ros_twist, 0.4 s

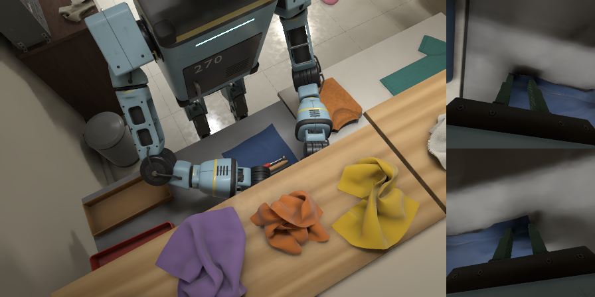R 481 -71 18, 18 0 -98, 0 -100 0, 30. L 489 130 17, 17 1 -98, -1 -100 -1, 30. Base. Camera 610 -234 1045, -35 13 -93, 47 88 -6

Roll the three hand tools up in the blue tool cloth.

right_twist: {linear: {x: 0.002, y: 0.001, z: -0.011}, angular: {x: 0.00, y: 0.00, z: 0.00}}
right_gripper: {position: 0.030}
left_twist: {linear: {x: 0.002, y: 0.001, z: -0.011}, angular: {x: 0.00, y: 0.00, z: 0.00}}
left_gripper: {position: 0.030}
cmd_vel: {linear: {x: 0.000, y: 0.000}, angular: {z: 0.000}}
